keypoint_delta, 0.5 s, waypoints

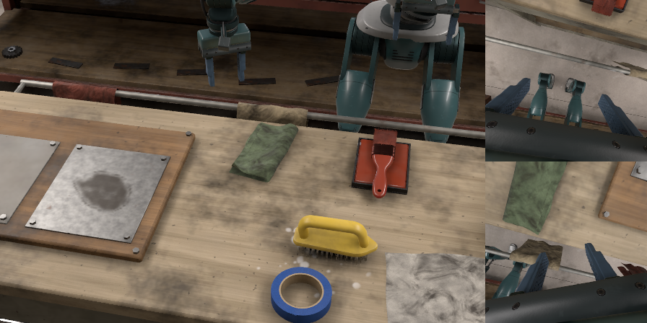R -59 901 1332, 1 100 -5, -96 0 -28, 60. L 398 844 1403, 0 100 0, -98 0 22, 110. Camera 1902, -2 66 75, 100 2 0

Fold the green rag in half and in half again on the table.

done
